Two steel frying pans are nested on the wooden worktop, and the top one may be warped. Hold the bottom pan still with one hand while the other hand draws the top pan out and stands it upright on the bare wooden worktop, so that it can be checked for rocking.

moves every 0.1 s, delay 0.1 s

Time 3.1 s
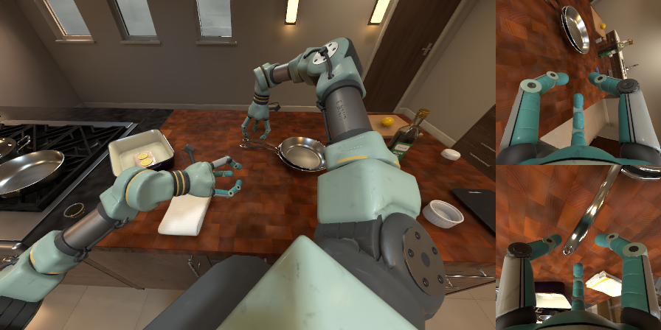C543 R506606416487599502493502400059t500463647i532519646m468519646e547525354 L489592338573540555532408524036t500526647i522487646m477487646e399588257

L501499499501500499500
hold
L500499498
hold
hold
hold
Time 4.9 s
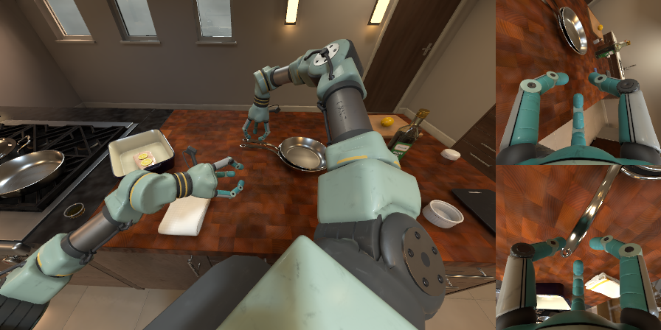C543 R506609415487599503493502400042t500470645i525514644m475514644e548526355 L490592338574538556530407523036t500526647i522487646m477487646e400590257

R500517498t500495502
R500513498
R501509497
R501503497
hold
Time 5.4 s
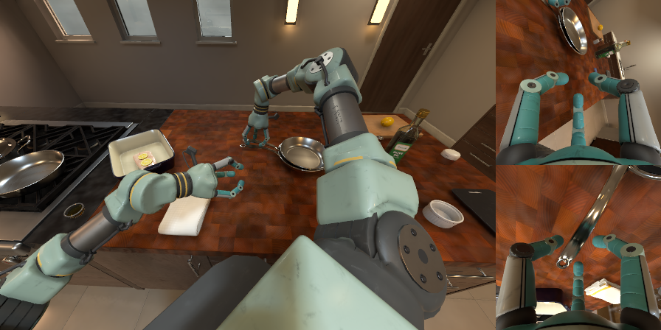C543 R506616415487599503493502400051t500466647i529517646m471517646e547529356 L490592338574538556530407523036t500526647i522487646m477487646e400590256

R500499498
hold
hold
R500498499t500504500i497498501m503498501
R500498500t500505500
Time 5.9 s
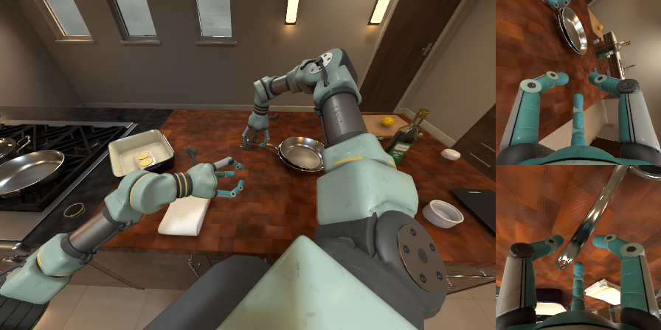C543 R506616415487599503493502400052t500466647i529517646m471517646e547530356 L490592338574538556530407523036t500526647i522487646m477487646e400590257

Rt500505500i496498500m504498500
Rt500505500i495497500m505497500
R500498498500500500500t500505500i495497500m505497500
Rt500505500i495497500m505497500
Rt500505500i495497500m505497500
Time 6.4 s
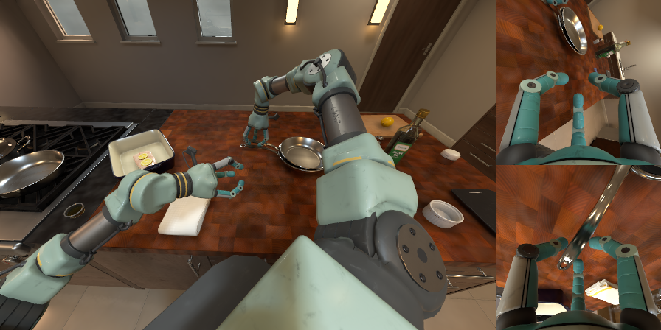C543 R506616415487599502493501400037t500474647i523513647m477513647e546530356 L490592338574538556530407523036t500526647i522487646m477487646e400590257

Rt500501500i495497500m505497500
R501495498500500501500i495497500m505497500
R501492497500500502500i500500499m506496499
R502489494500498503500m506496499
R502488490501496503500m506496499
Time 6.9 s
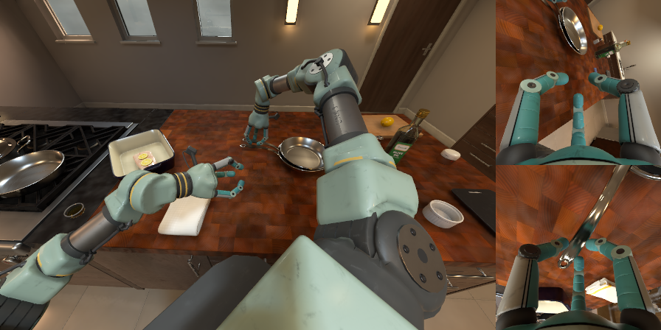C543 R507615415486599502493501400029t500474647i519511647m483511647e547530356 L490592338574538556530407523036t500526647i522487646m477487646e400590257

R503490484500492503500i501500500m505497499
R502492479500489502500m504497500
R502495475500487501500i501500500m504497500e517498496
R502497473500487501500m504498500
R502498475500489500500m504497500
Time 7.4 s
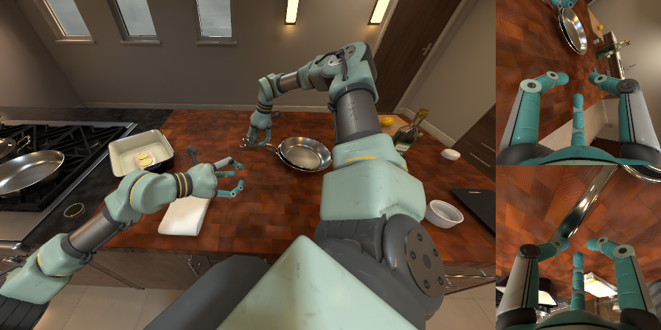C543 R507612408482598500509502400024t500475647i520512646m490506647e555527354 L490592338574537556530407523036t500526647i522487646m477487646e400590257

R503498479499491500500m504497500
R502498487500494500500m504497500
Rt500501499m501500499
Rt500511496i488493495m512494492
Rt500504500i498499500m502499500
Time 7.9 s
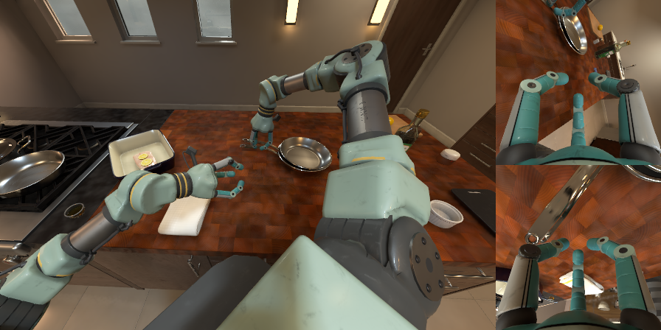C543 R508612401482598498519502402020t500476646i521512646m494503646e561526352 L490592338574538556530407523036t500526647i522487646m477487646e400590257

Rt500503501i497499501
Rt500501502i500500503
Rt500503500
Rt500505500i496498500
Rt500505500i495497500
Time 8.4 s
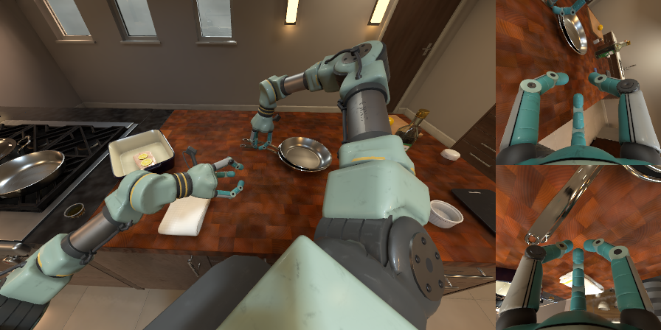C543 R508612401482598498519501402010t500483646i515509647m496502646e561526352 L490592338574538556530407523036t500526647i522487646m477487646e400590257

Rt500504500i495497499
Rt500505500i495497500
Rt500505500i495497500
Rt500505500
R499497499500501499500t500492500i507504500m488507500
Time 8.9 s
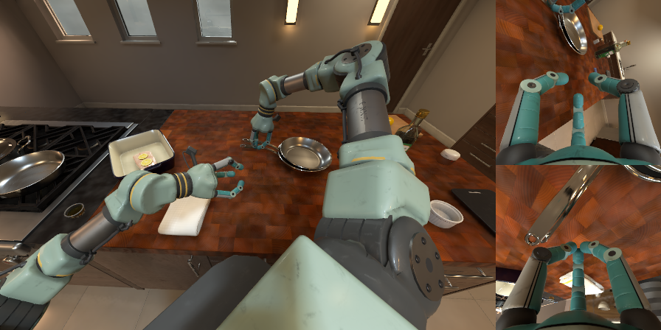C543 R508612401482598498519501402002t500489647i509506647m496502647e561526352 L490592338574538556530407523036t500526647i522487646m477487646e400590257

R499494502500502499500t500483500i515508499m481511500
R498492506500505499500t500477499i520512499m476514499
R497491511500508498500t500483500m482510500
R495492515500510498500
R494494518500511497500
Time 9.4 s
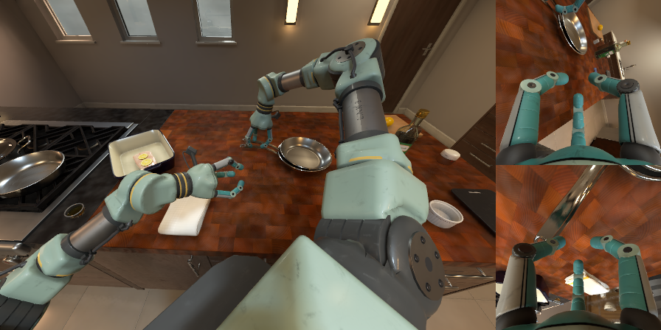C543 R507610405484599499512501401047t500467647i527516646m473516646e558525352 L490592338574538556530407523036t500526647i522487646m477487646e400590257

R494496518500511497500m498501500
R495497518501510497500i501500500
R496498515501509498500
R497501510501507498500
R499505505
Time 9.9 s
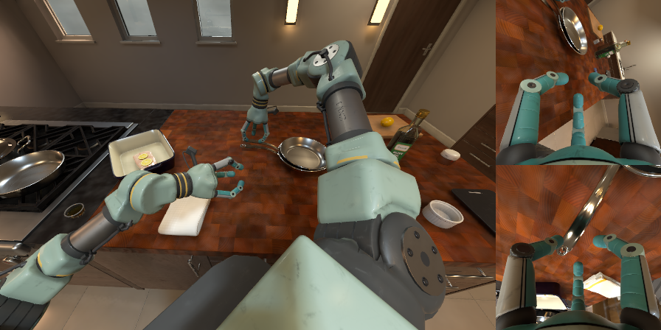C543 R505609414488599501496501400052t500466647i530517646m470517647e548526355 L490592338574538556530407523036t500526647i522487646m477487646e400590256

R500509501
R500513499500501500500
R500515498
R500514498
R500510498
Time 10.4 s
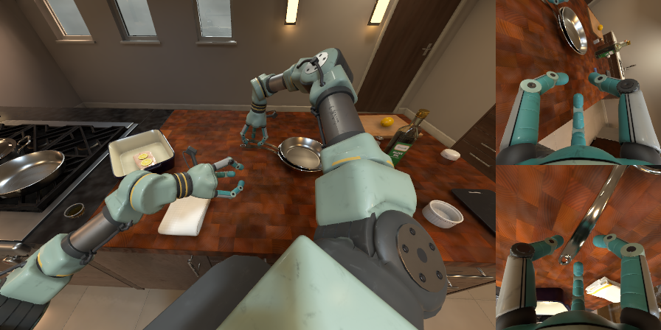C543 R505615415489599501493501400053t500466647i530517646m470517647e544530356 L490592338574538556530407523036t500526647i522487646m477487646e400590257

R500506498
hold
hold
hold
R501499499t500505500i497498500m504498500
R500500500t500513500i490494500m510494500
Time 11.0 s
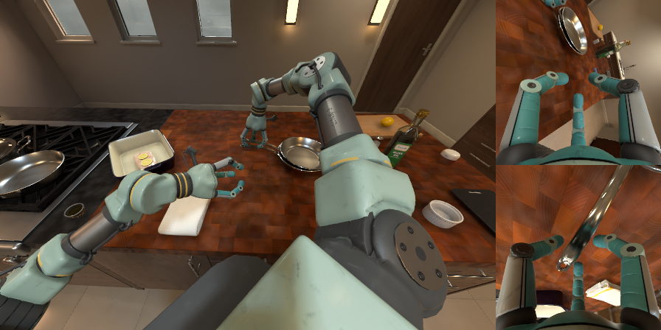C543 R505618415489599501493501400052t500466647i530517646m470517647e544532357 L490592338574538556530407523036t500526647i522487646m477487646e400590257

R500500500t500513500i490494500m510494500
Rt500513500i490494500m511494500
Rt500506500m505497500
R500498498t500502500i496498500m505497500
Rt500502499m502499500
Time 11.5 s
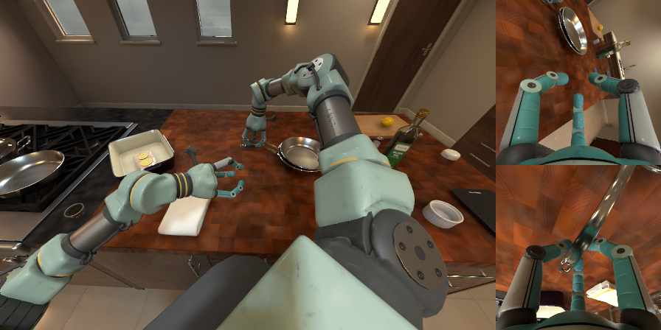C543 R505618416489599502493501400025t500481647i518510647m482511647e543532357 L490592338574538556530407523036t500526647i522487646m477487646e400590256

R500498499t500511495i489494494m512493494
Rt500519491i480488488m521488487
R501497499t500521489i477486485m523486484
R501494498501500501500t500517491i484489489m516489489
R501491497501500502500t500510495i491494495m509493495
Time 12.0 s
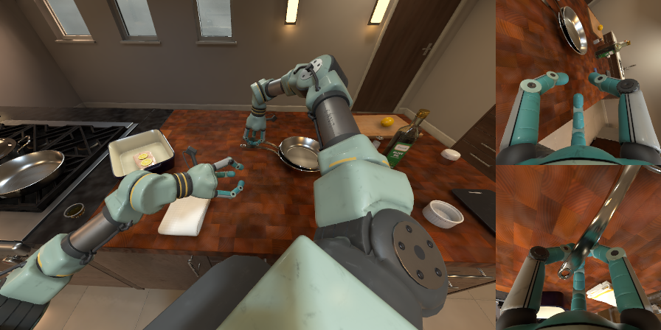C543 R505619416489599501493501400000t500490643i506504641m495504640e543533357 L490592338574538556530407523036t500526647i522487646m477487646e400590256

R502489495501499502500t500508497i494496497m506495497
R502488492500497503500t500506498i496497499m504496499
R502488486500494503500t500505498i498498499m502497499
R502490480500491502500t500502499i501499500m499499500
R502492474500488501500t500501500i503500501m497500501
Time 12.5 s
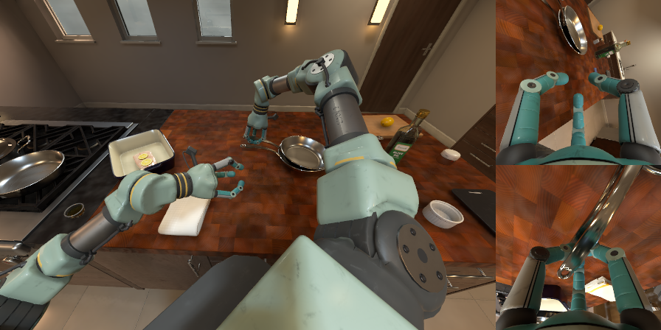C543 R505615413484599501498501400002t500490644i507506642m494505642e548530356 L490592338574537556530407523036t500526647i522487646m477487646e400590256

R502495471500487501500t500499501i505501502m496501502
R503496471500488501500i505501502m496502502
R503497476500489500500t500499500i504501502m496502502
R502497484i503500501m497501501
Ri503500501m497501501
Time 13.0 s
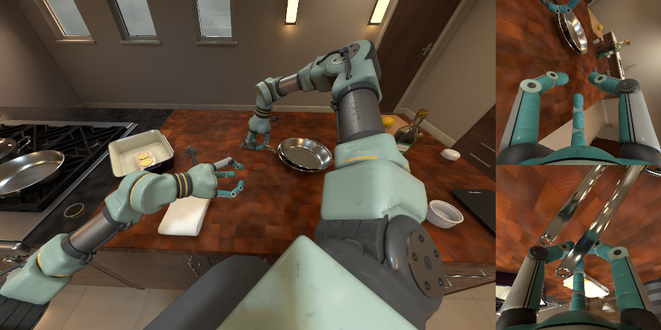C543 R506614402483599498517501401013t500485646i513509645m488508645e556526353 L490592338574538556530407523036t500526647i522487646m477487646e400590256

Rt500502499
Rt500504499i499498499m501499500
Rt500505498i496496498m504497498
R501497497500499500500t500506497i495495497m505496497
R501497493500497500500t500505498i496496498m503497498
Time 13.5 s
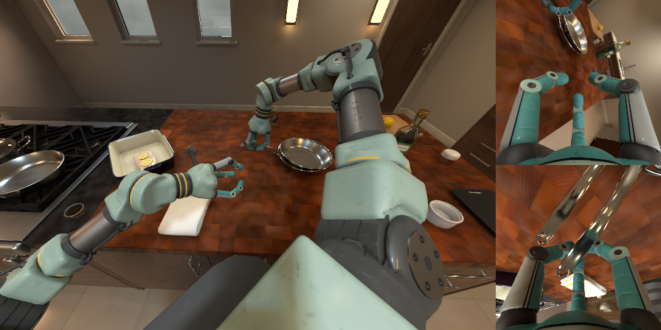C543 R506614402484599498518501402014t500485646i513509645m488507645e557525353 L490592338574538556530407523036t500526647i522487646m477487646e400590256

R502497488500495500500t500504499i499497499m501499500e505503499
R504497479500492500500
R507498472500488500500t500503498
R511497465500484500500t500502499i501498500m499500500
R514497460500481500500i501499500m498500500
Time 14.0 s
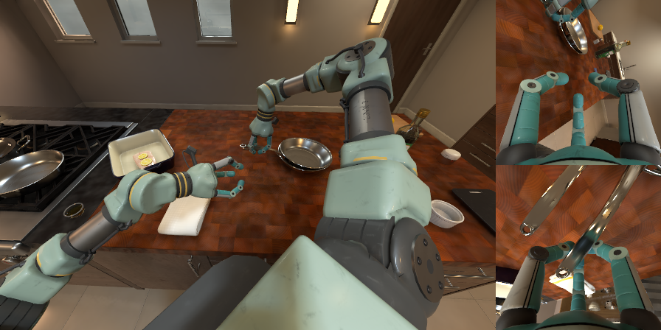C543 R508614394484599496530501405013t500485646i512509645m489507645e562525351 L490592338574538556530407523036t500526647i522487646m477487646e400590256

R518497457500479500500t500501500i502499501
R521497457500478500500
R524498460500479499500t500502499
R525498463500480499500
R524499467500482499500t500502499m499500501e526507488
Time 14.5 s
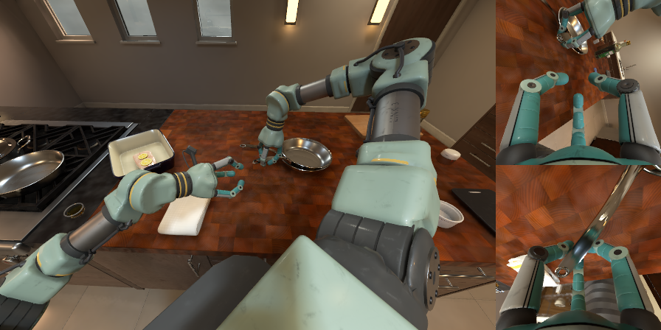C543 R517614376486599491560501420016t500484647i514510646m487508645e576524345 L490592338574537556530407523036t500526647i522487646m477487646e400590257

R522500472500484499500e523508489
R517503479501488498500
R511506485501492497500
R505506491502496497500
R502505495502498498500i501499500
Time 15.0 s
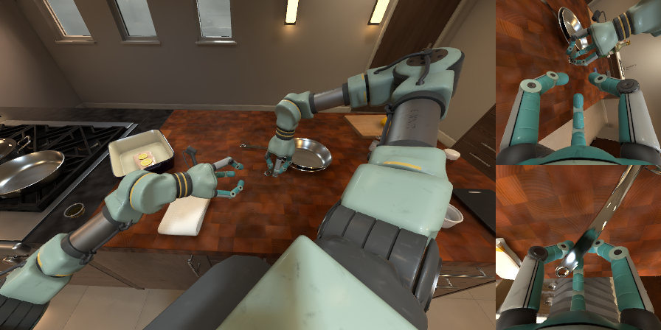C543 R525616366491599490575500434017t500484647i514510646m486508646e586526340 L490592338574538556530407523036t500526647i522487646m477487646e399590257

Rt500501499
Rm499500500
Ri501499500
Rt500503499i499498499m501499499
R500498498t500505498i497497498m504498498
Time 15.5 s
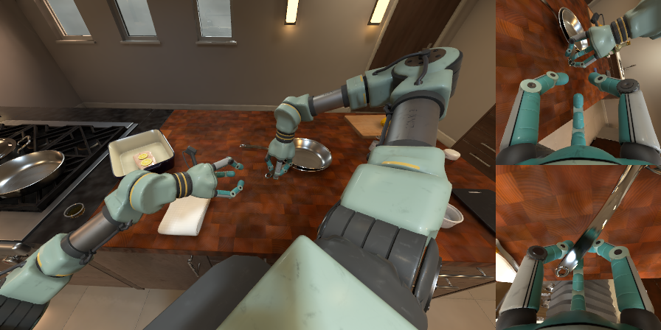C543 R526618365492599491576500435018t500484647i515510646m485508646e586526340 L490592338574538556530407523036t500526647i522487646m477487646e400590257

Rt500506498i496496498m505498498 Lt500499500
Rt500500499i501499499m499501499 Lt500495498i496503498m505503498
Rt500489500i510504500m489506501 Lt500498500i499501500m502501500
R501498498t500482500i516508501m483509502 Lt500495498i494504498m506504498
Rt500482500i516508501m485508502 Lt500491497i489506496m511507496
Rt500489500 Lt500501501i501500501m499499501
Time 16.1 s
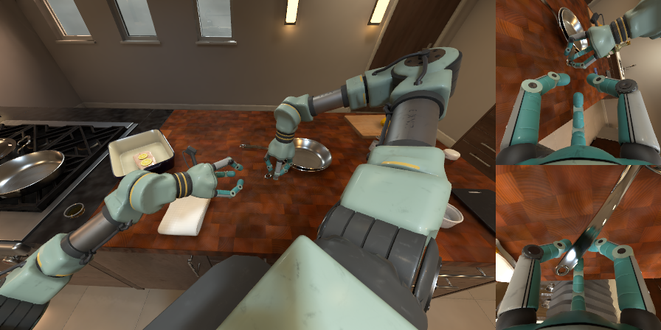C543 R526618365492599491576500435032t500476646i521512646m480512646e585526340 L490592338574538556530407523030t500523646i520488645m480488646e400590257

Rt500496500i504502500 Li504498502
Rm498501500 Lm493496503
hold
R501498497 Lt500501500
hold
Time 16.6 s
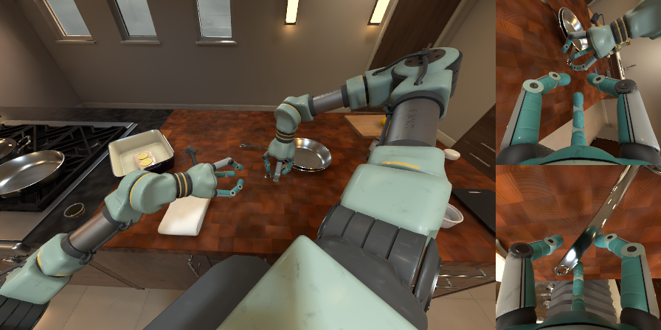C543 R526618365492599491576500435053t500465647i530517646m471517647e586527340 L490592338574538556530407523031t500524647i520488646m480488647e400590257

R501498497
R501498497
R501497497
R501496497
R501490497
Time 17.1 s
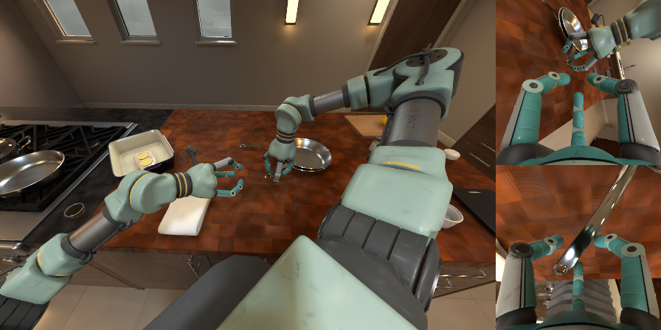C543 R526618365492599491576500435053t500465647i530517646m470517647e586527340 L490592338574538556530407523032t500524647i520488646m479488647e400590257

R501483498
R499476500
R497474504501498500500
R491477512501495499500
R485483521502491499500
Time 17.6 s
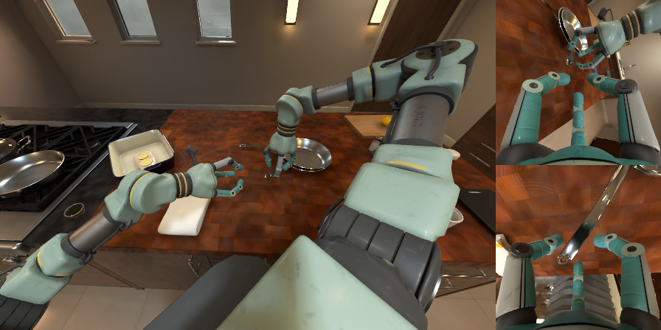C543 R526610365492599491576500435053t500465647i530517646m470517647e586523338 L490592338574537556530407523032t500524647i520488646m479488647e400590257

R479490530502488499500 L502500500
R474495537502485499500 L506501502
R470498543503483499500 L512503506500499500500
R468499547503481499500 L517505509
R467498549504481499500 L521507511500498500500
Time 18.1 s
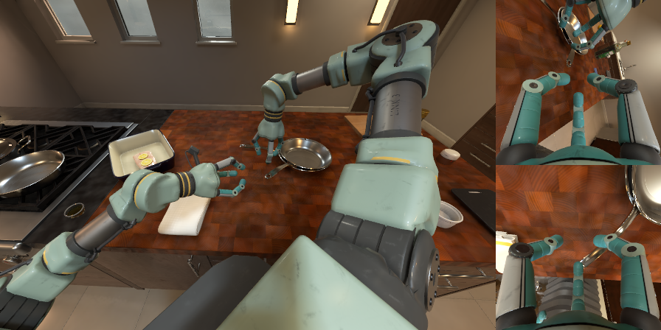C543 R516606381496600493588500452053t500465647i530517646m470517647e570517345 L492593339574537556530407523032t500524647i520488646m479488647e402590258

R466498549504480500500 L524507512
R467498547504481500500 L525508513500498500500
R469498544504482500500 L524508513500498500500
R473497539504484499500 L522507512500498500500
R477497533503486499500 L520506510501498500500
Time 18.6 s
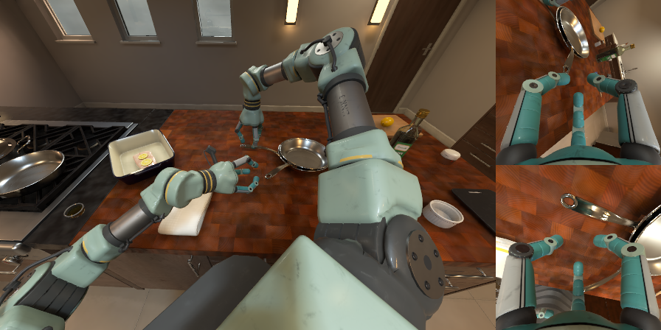C543 R501606403499600497598500481053t500465647i530517646m470517647e544522354 L503597346572538558529407524032t500524647i520488646m479488647e412593264

R483498524503490500500 L515504507
R488498515502493500500 L511503504
R495498507 L505500501500499500500
L503499499
hold
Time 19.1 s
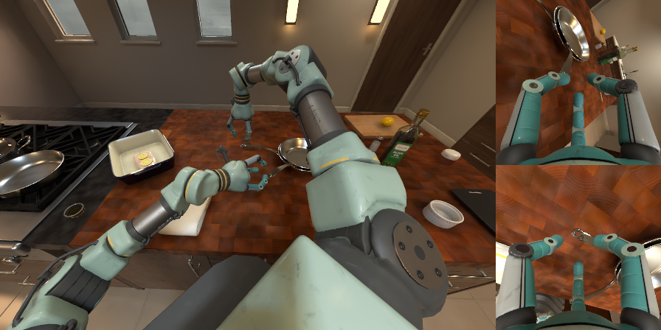C543 R493606415500600499600500497053t500465647i530517646m470517647e529529356 L510599350571537559529407524032t500524647i520488646m479488647e419595267

hold
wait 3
L499498498
hold
hold
R500498497
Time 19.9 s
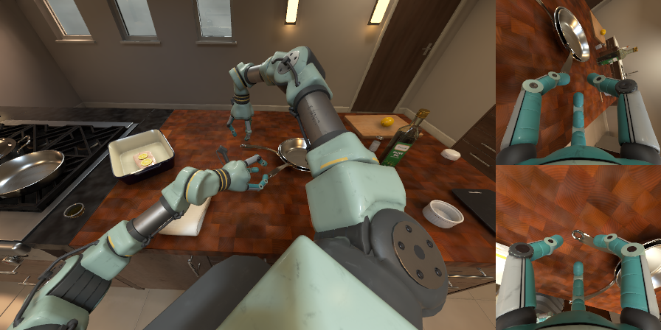C543 R493606415500600500600500496053t500465647i530517646m470517647e529529356 L509599350571537560529407524032t500524647i521488646m479488647e419595267

hold
R500499497 L500499498
R500503497e497511501 L500504498e502506501
R500512497e497519501 L500512498e502515501
R501521497e497528501 L500522498e502523500
R501527498e496531501 L500527499e502526500
R500526498e496530501 L500527499e502525500
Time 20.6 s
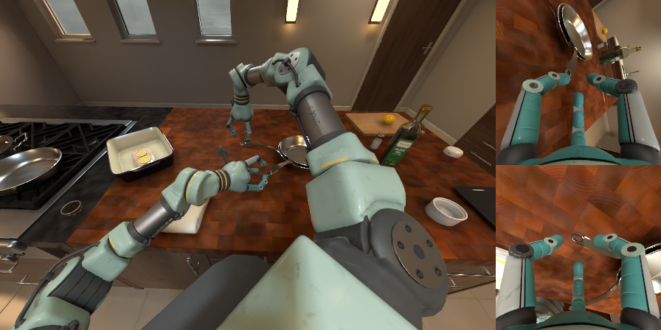C543 R493607415500600500600500496053t500465647i530517646m470517647e529528356 L509600350571537559529407524032t500524647i520488646m479488647e419594267

R500522498e496527501 L500522498e501523501
R500516497e496524500 L501516497e500520502
R501509497e496519500 L501509497e500514503
hold
hold
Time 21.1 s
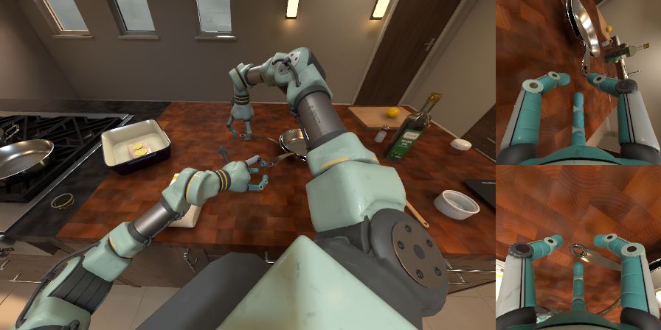C543 R493606415500600500600500496053t500465647i530517646m470517647e529529356 L509600350571537560528407524032t500524647i521488646m479488647e420595267

hold
hold
hold
Rt500502500i499500500m502499500 L502499501t500498500i499500500m502501500
R500499497t500510500i492495500m509495500 L504499503t500497499i497502499m504502499
R501500497t500512500i490494500m511494500 L508499506t500490496i489506495m511507495
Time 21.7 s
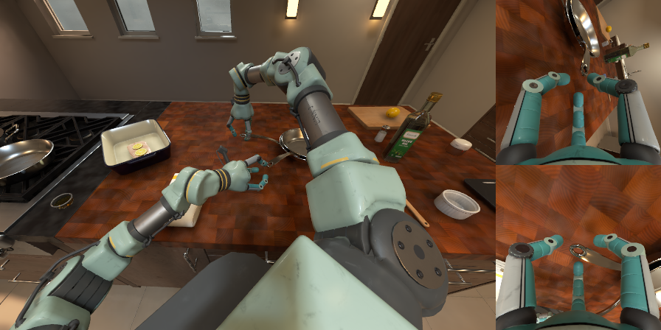C543 R493606415500600500600500496053t500465647i530517646m470517647e529529356 L510600351571537560529407524032t500524647i520488646m480488647e420595267

Rt500512500i490494500m510494500 L510500508t500497499i497502499m503502499
Rt500505500i496498500m505497500 L512500510t500493497i492505496m508505496
Rt500501500i496498500m503498500 L512500510t500504502i505497503m495497503
Rt500505498i495497498m506497497 L510499508
Rt500513495i485492493m516491492 L507499505
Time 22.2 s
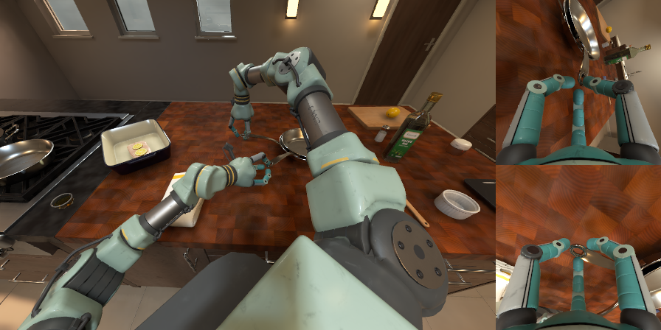C543 R493607415500600500600500496030t500477647i520512647m480511647e529529356 L514600355571537559529407524014t500516644i513493643m488493644e425594270

Rt500520490i478487487m524486485 L504499502m497498501
Rt500520490i479488487
Rt500518491i481490489m522489487
Rt500514493i482493490m520493489
Rt500513494i483494491
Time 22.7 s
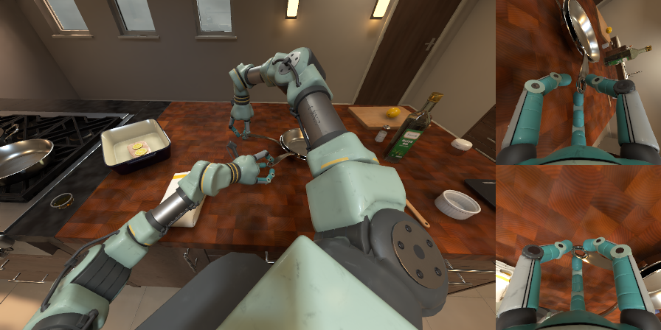C543 R493607415500600500600500496021t500481645i517507645m483507645e529529356 L516600357571537559529407524027t500521646i519489646m481489647e428593271

Rm519493490
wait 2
Rt500513494i484495492m519494490 L501498497
hold
Rt500512494
Rm518494491
hold
Ri483495492
Lt500496500i496502500m504502500
Rm519494490 L501499497
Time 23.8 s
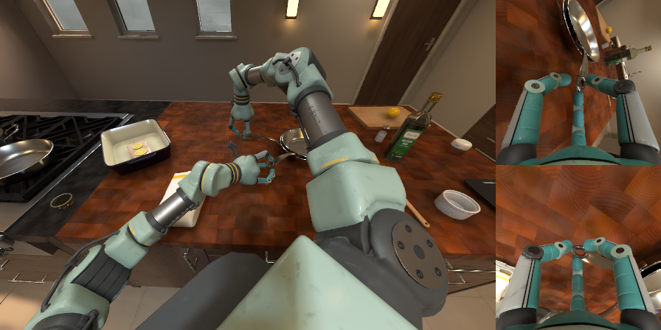C543 R493607415500600500600500496021t500481645i517508645m483508645e529529356 L516600357571537560529407524027t500521646i519489646m481489647e428593271

L502499497t500496500m505503500
Lt500496500i496503500m505503500
Lt500496500i496503500m505503500
Lt500496500i496503500m505503500
Lt500496500i495502500m505503500
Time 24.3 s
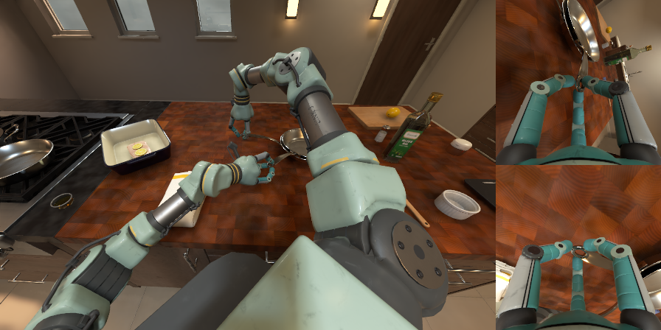C543 R493607415500600500600500496021t500481645i517508645m483508645e529529356 L517601357571537560529407524013t500514646i513493647m488493647e428594271

Ri482496491m519495490 Lt500496500i495502500m501501499
L500496498t500496500i499500500m500500499
L500494498500500501500t500496498i494504496m508505496
L500488498499500502500t500488493i484511489m520512488
Ri482495491m521494489 L501481498498500503500t500486491i479514485m524515484
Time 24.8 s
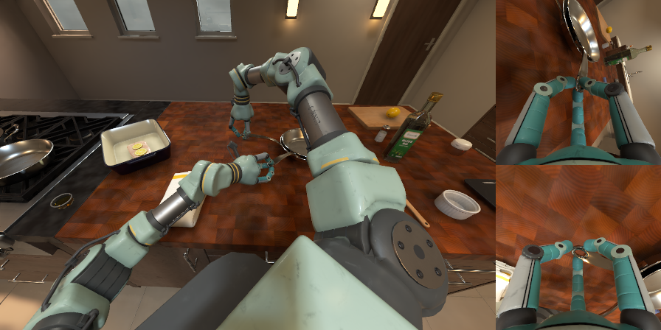C543 R493607415500600500600500496021t500482645i517508645m483508646e529529356 L516600357571538559529408525007t500510646i510493647m491493647e428593271

L501474497497500503500t500484490i479514484m521515484
L501470497497500504500t500482489i478515482m521515482
L500469497497500504500t500481487i476515479m523516479
L499468497497500504500
L498470496497500504500t500480487i475516479m524516479
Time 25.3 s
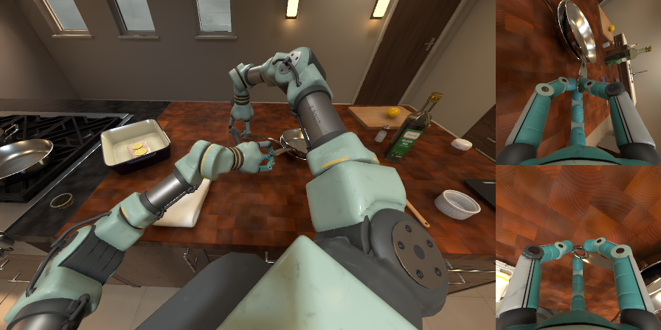C543 R493607415500600500600500496021t500482645i517508645m483508646e529529356 L517589357568545558534411529000t500509645i506495645m496495645e427583276

Ri481495490 L497474494497500504500t500481488i476516480
L495483492
L492493489500500500500
L488504486502500498500
Rt500511495m522494488 L485513482503500496500
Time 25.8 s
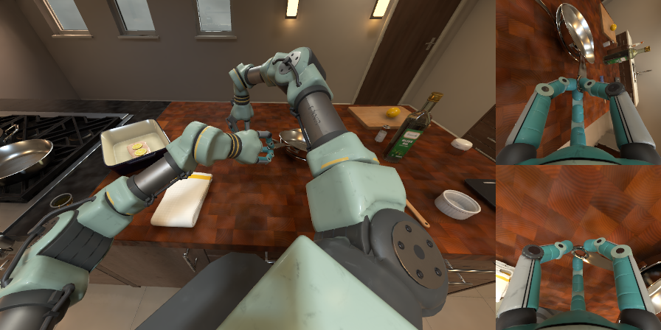C543 R493607415500600500600500496021t500482645i517509645m483508646e529529356 L515581354567548556537413531000t500509645i506495645m496496645e425573277

L483520480505500494500
L482523479505500494500
Ri481493490m522495489 L483523479505500494500
L484520480504500496500
L487516483502500497500
